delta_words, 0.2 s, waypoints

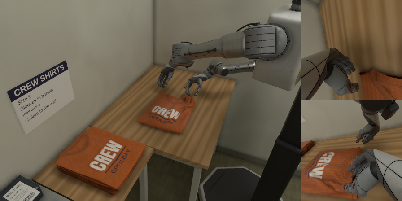R 261 775 1213, -28 68 -68, -85 15 50, 32, tips 15 27 134, 25 75 136, 6 75 135, -12 76 131. L 87 779 1319, -34 73 -59, 35 -49 -80, 33, tips 15 -26 134, 25 -75 135, 7 -75 136, -11 -76 131. Base. Camera 854, 0 56 83, 100 0 0

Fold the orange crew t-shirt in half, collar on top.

R right 5 up 6 away 7 tipaway 5 tipright 2t500499500i500500500m500500500r500499500 L right 2 up 7 away 7 tipaway 5 tipright 3 close 1t500500500i500499500m500499500r500500500 B500500500
